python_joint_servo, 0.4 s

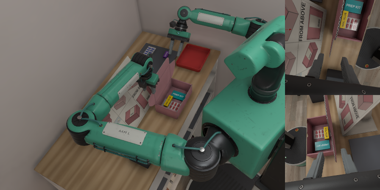R joints 60 42 -54 81 107 -90 -75, 629 -207 221, -21 64 -74, 95 32 1, 38. L joints 92 31 -95 108 -91 80 7, 537 65 239, 4 -8 -100, -94 -33 -1, 39. Torso joints 686. Base. Camera -123 524 1232, 52 -33 -79, -67 -73 -14
right.servo_j([1.045, 0.732, -0.942, 1.414, 1.863, -1.569, -1.316])
right.gripper.move(0.038)
left.servo_j([1.607, 0.539, -1.660, 1.891, -1.587, 1.403, 0.118])
left.gripper.move(0.039)
torso.move(0.686)
base.move(0.000, 0.000, 0.000)

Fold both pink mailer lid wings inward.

right.servo_j([0.971, 0.711, -0.987, 1.366, 1.825, -1.480, -1.404])
right.gripper.move(0.022)
left.servo_j([1.529, 0.518, -1.708, 1.854, -1.670, 1.341, 0.103])
left.gripper.move(0.022)
